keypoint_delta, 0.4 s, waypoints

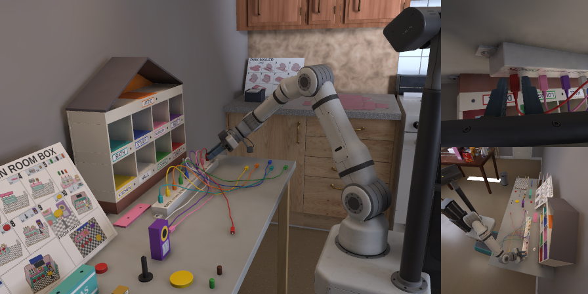R -61 515 1482, -80 58 -15, 18 -1 -98, 19. Base. Camera 562, -1 31 95, 100 3 0

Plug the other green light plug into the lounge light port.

R510494502 B500500500
